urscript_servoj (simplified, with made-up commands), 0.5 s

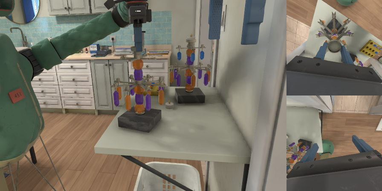R joints -24 133 33 93 128 -89 24, 731 -447 325, 0 0 -100, 0 -100 0, 110. L joints 114 20 -82 106 -65 99 -91, 600 -99 277, 0 0 -100, 0 100 0, 44. Torso joints 475. Base. Camera 552 -799 345, 8 94 -32, 99 -9 -4
right: servoj([-0.4134, 2.3215, 0.5749, 1.6314, 2.2421, -1.5542, 0.4267])
right: rq_move(0)
left: servoj([1.9833, 0.3534, -1.4312, 1.8422, -1.1302, 1.7228, -1.5903])
left: rq_move(154)
set_torso([0.475])
set_base([0.000, 0.000, 0.0000])

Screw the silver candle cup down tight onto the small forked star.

left: servoj([1.9269, 0.3443, -1.3678, 1.8441, -1.1658, 1.7725, -2.3059])
left: rq_move(155)
set_base([0.000, 0.000, 0.0004])
